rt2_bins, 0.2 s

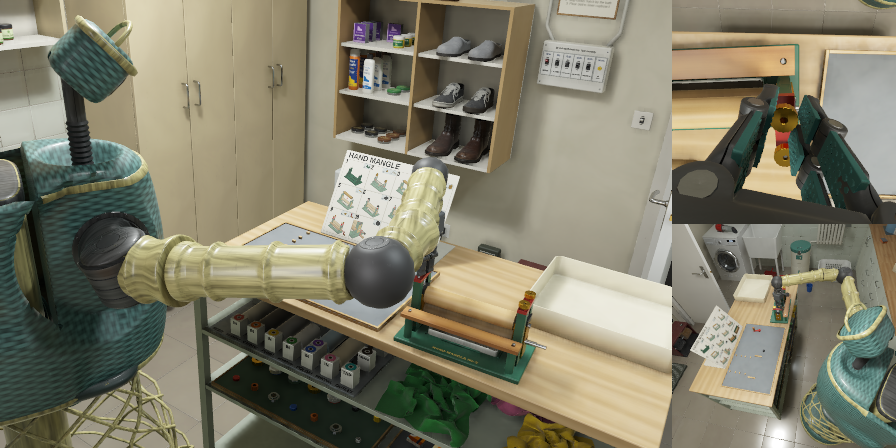R 754 -286 204, 0 -1 -100, -19 98 0, 22. Base. Camera -106 -1324 908, 46 78 -41, 87 -49 4

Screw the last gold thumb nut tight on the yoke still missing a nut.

0 127 128 125 128 128 128 226 128 128 128
